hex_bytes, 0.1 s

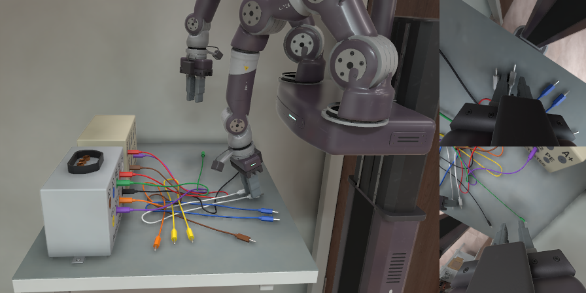R -69 289 1237, -3 100 -4, -79 0 62, 25. L 111 498 1013, 28 95 14, 44 0 -90, 25. Base. Camera 524, 1 34 94, 100 -4 0

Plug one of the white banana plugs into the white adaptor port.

800800800800800800BC47FE80281B800800800BC4800800800
